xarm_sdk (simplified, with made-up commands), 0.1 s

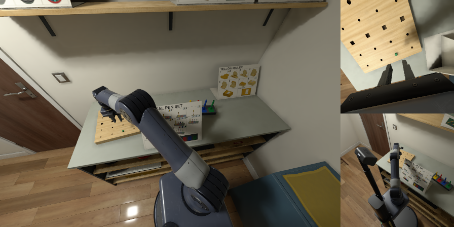R 533 413 990, 1 -1 -100, 3 -100 1, 30. Base. Head -9 49. Camera 18 143 1598, 64 -11 -76, -16 -99 0
arm.set_servo_cartesian([532.5, 413.5, 990.0, 179.2, -0.5, 1.8])
arm.set_gripper_position(234)
base.move(0.0, 0.0, 0.0)
head.move(-9.4, 49.3)

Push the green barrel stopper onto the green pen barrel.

arm.set_servo_cartesian([528.8, 417.2, 951.0, 179.5, -0.6, 1.8])
base.move(0.0, -0.1, 0.0)
